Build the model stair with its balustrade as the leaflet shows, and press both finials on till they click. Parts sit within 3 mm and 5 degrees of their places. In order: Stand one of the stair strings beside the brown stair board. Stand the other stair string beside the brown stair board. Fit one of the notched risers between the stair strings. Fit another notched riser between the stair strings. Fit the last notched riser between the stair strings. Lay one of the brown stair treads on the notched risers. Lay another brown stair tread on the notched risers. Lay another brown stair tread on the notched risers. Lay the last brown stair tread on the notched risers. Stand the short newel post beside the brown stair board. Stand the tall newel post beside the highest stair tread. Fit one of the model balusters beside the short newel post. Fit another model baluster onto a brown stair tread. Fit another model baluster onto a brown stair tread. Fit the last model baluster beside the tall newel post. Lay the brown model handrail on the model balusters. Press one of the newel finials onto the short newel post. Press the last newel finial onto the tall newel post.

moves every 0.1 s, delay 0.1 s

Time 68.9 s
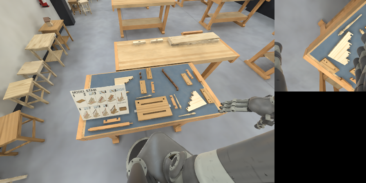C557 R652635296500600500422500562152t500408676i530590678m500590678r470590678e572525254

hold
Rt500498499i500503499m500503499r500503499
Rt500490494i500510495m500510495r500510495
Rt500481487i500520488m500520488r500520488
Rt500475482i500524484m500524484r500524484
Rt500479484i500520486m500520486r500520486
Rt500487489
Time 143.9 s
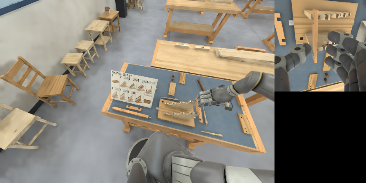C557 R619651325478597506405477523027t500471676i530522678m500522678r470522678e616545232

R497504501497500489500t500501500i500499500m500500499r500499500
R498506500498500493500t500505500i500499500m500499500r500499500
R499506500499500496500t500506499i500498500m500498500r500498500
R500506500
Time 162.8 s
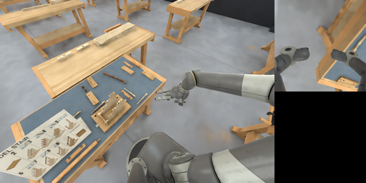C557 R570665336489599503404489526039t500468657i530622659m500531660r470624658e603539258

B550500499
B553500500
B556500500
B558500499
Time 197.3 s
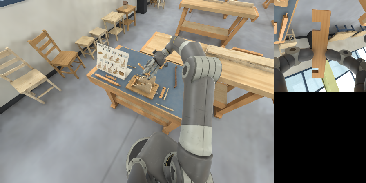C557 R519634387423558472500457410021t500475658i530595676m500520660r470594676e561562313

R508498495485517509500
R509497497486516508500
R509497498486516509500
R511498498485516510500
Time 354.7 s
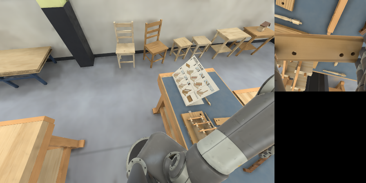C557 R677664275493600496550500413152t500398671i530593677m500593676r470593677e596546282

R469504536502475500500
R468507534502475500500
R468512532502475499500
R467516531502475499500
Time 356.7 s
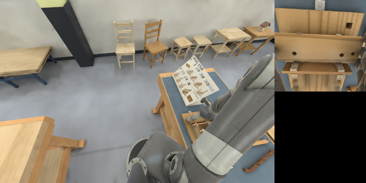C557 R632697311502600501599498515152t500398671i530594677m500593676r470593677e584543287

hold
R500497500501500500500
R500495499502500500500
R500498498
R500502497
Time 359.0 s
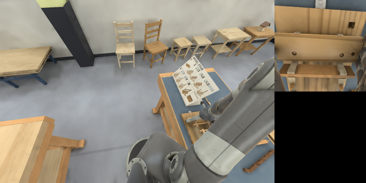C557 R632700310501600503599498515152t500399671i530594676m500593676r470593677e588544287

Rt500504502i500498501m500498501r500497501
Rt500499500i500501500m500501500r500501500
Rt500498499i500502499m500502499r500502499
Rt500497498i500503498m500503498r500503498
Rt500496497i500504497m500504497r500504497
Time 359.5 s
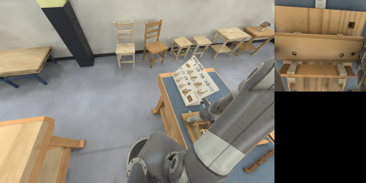C557 R632700310501600503599498515152t500396669i530596675m500595675r470595676e588544287

Rt500496496i500507495m500507495r500508494
Rt500499499r500507496
hold
Rt500501501m500502499
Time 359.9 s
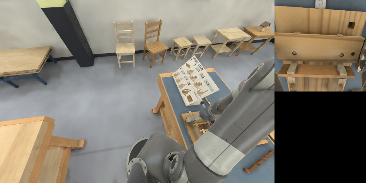C557 R632700310501600503599498515152t500394667i530602671m500602671r470603671e588544286

hold
hold
R500497501e495499501
R500492501e492496499
R502484500500502500500e490492495
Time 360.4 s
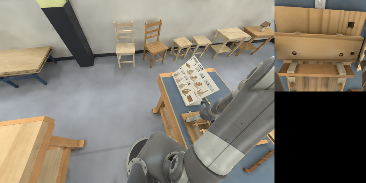C557 R632698310501600503599498515152t500394668i530603670m500603670r470603671e586543286

R507477496500505500500e489489491
R514470491500510500500
R520465485500514501500
R528463478500519501500
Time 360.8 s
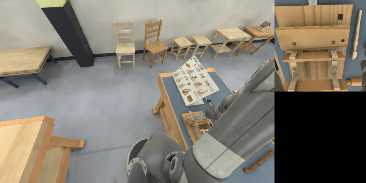C557 R638685306502600503600498501152t500394668i530603670m500603670r470603671e581538280

R534463471499524501500
R536464466499526501500
R536466463499527501500
R536470459499528501500
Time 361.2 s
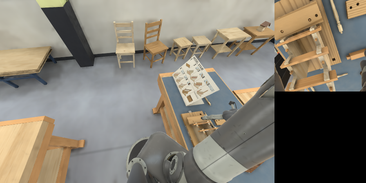C557 R653669292501600502593500463152t500394668i530603670m500603670r470603671e581534274

R534476456499529501500
R533483453499530501500
R531490449499530501500
R529496446499530500500
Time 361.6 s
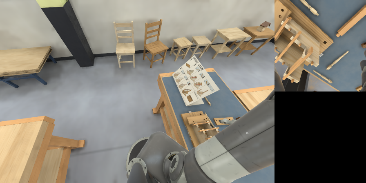C557 R668661271500600501566501425152t500394668i530603670m500603670r470603671e587535271

R527500444499531500500
R523502442499531501500
R521503440499531500500
R518503434499532500500
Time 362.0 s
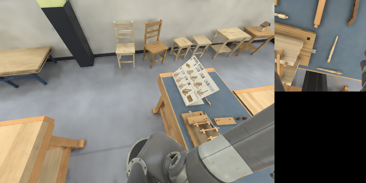C557 R678661245499600500523500403152t500394668i530603670m500603670r470603671e598540270

R514503430500533500500
R510504431500533500500e530517490
R505505433499532500500
R501506436499530500500
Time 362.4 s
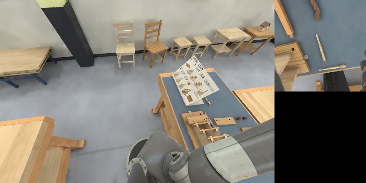C557 R683663215498600501473500404152t500394668i530603670m500603670r470603671e612548265

R498508436499529499500
R495514437499528500500
R493521440499527500500
R490528443499527500500
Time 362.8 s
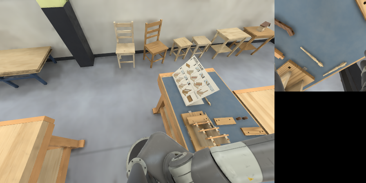C557 R681669187498600501434499425152t500394668i530603670m500603670r470603671e625558255

R486531444498526499500
R484534445498525499500
R482535448499524500500
R482534452499522500500
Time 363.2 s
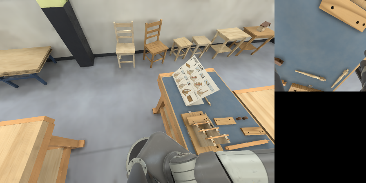C557 R674684163498600501410498456152t500394668i530603670m500603670r470603671e636571241

R482532456499521499500
R483529464499517499500
R486527473499513499500
R491522483499509500500
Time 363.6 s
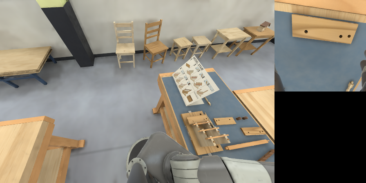C557 R667698146498600501402498482152t500394668i530603670m500603670r470603671e642582229

R495516490499505500500
R498510495
R499506498
R500503500499500500500
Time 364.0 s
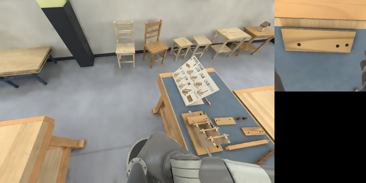C557 R666703143498600501401498487152t500394668i530603670m500603670r470603671e643586226

hold
hold
hold
R500503500
R500508500
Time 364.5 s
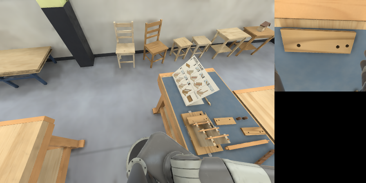C557 R666703143498600500401498487152t500394668i530603670m500603670r470603671e643587227

R500514500
R500517500
R499516501
R500513501500500499500
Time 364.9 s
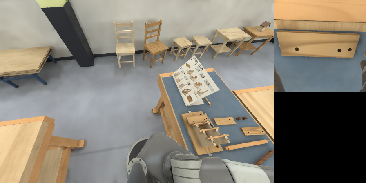C557 R666710143498600500401498487152t500394668i530603670m500603670r470603671e644591225

R500509500
R499505499
R500502500
hold
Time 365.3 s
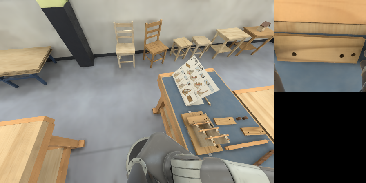C557 R666713143499600500401499487152t500394668i530603670m500603670r470603671e645592225

hold
Rt500504503i500497503m500496503r500493504
Ri500496503
Rt500505503i500495503m500495503r500493504
Rt500507504i500493504m500494503r500494503
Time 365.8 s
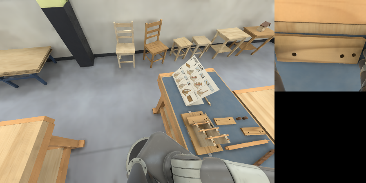C557 R666713143499600500401499487152t500396669i530600673m500600673r470599673e645592225

Rm500495503r500494503
R500502500t500501501
Ri500494503m500496503r500499501
Ri500494503m500495503
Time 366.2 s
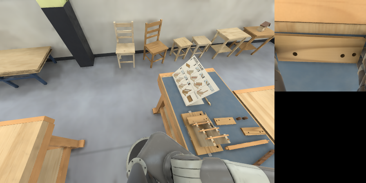C557 R666713143499600500401499487152t500397670i530596675m500596675r470596675e645592224

Ri500494503m500494503
Rt500509504i500497501m500496501r500496501
R501502501t500515507i500494502m500493502r500493502
Rt500520509i500491504m500491504r500491504
Rm500490504r500491504
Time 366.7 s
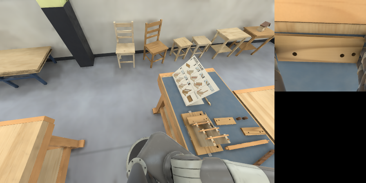C557 R666713143498600500401498487152t500399671i530595675m500595675r470595675e645592225

Ri500490504
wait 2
R500498500
R500494501
R501485504500498500500
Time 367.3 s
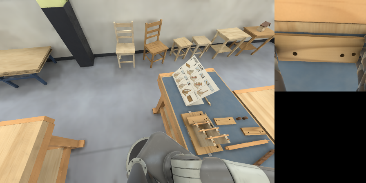C557 R666712144499600500401499487152t500400671i530595676m500595676r470595676e644591225

R502476509500496500500
R504467518501492501500
R506461527502488502500
R509458537502484502500
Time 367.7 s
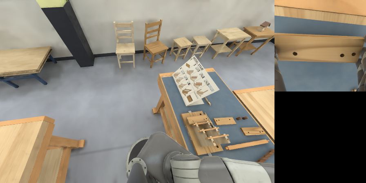C557 R668698151498600501403498475152t500400672i530595676m500595676r470595676e641580232

R510457546502480502500
R510458550503478502500
R509459551503477502500
R507463551503476503500
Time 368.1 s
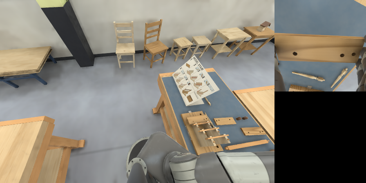C557 R672680172495600502416497446152t500400672i530595676m500595676r470595676e632564246

R505468553503476503500t500516507
R504474554503475502500
R502479554504474502500
R500484553503474502500
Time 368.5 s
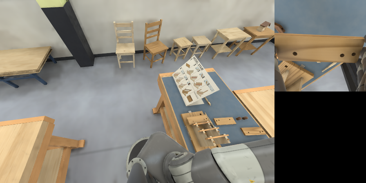C557 R673668195492600504443498418152t500400671i530594676m500594676r470595676e620552256

R499488552503475502500
R496491552503475501500
R495491550503474501500
R493491548503474501500
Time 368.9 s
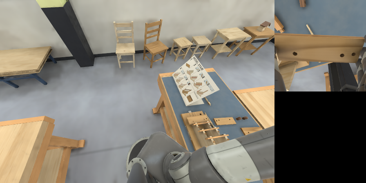C557 R672663218489599503479501402152t500400671i530594676m500594676r470595676e608544263

R492492548503475501500
R490492547502475500500
R488492546502475500500
R487491545502475500500
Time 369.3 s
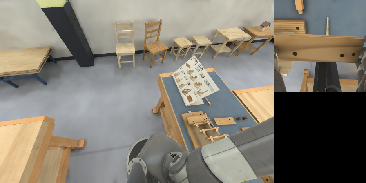C557 R668659239488599501519504402152t500400671i530594676m500594676r470594676e597538266

R487492543502475500500
R486493541502475499500
R484494540502475499500
R482496540503474499500
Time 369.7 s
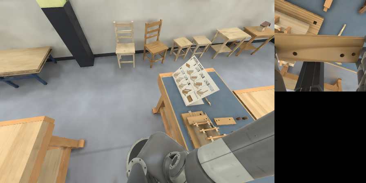C557 R661656258490599499555505417152t500400671i530594676m500594676r470595676e587533265

R481500539503475499500
R481505538502475499500
R479509537502474499500
R478514536502474498500
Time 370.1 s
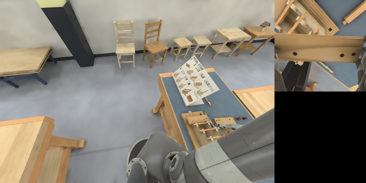C557 R653658275492600499584506445152t500400671i530594676m500594676r470595676e580530265

R477519535502475497500
R477521534502475497500
R477522532502475497500
R477523528502476497500
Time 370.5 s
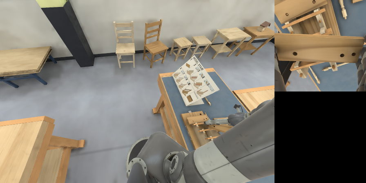C557 R643668290497600499598503482152t500400671i530594676m500594676r470595676e577530268

R478523524502478498500
R482524518501482498500
R488525511501487498500
R493522505501493499500
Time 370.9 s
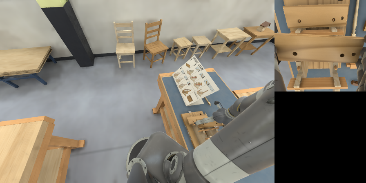C557 R635679298501600499599499511152t500400671i530594676m500594676r470595676e578533273

R497518500501497500500
R499514498
R500509497
hold
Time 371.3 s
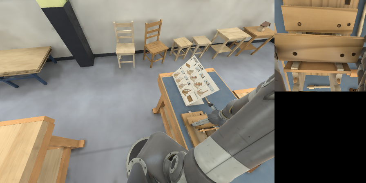C557 R634685298501600500599499514152t500400671i530594676m500594676r470594676e582535275

hold
hold
hold
R500500500501500499500
R500499499503499499500
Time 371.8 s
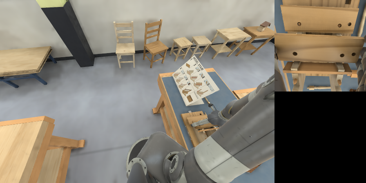C557 R634685298501600500599499514152t500400671i530594676m500594676r470594676e582535275

hold
R500499498503500500500
R500501498
R500503496t500515507m500490504r500491504
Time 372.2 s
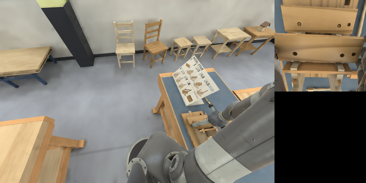C557 R634685297502600505599498514152t500400671i530594676m500594676r470594676e583534272

R500504497
R500504499
R500503500
R500503500
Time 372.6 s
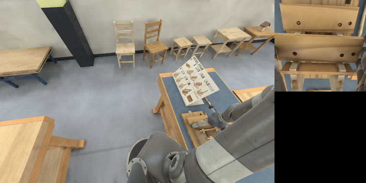C557 R634687296502600505599498514152t500399671i530594676m500594676r470594676e584535272

R500502500
R500501500
hold
hold
